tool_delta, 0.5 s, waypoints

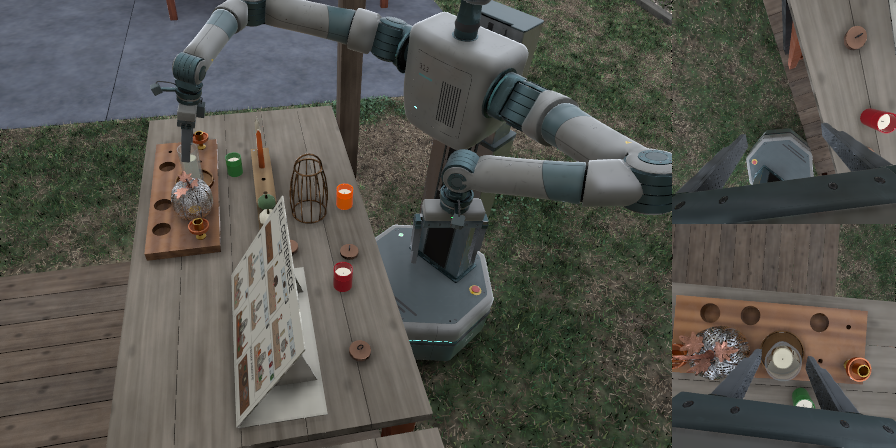R -425 912 1251, -20 98 -2, -11 0 99, 77. L 269 916 836, 1 100 0, -100 1 -1, 128. Base. Camera 1065, 1 70 72, 100 -2 0

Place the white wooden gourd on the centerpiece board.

R452444424496494525500 L499499500500500500500 B500500500
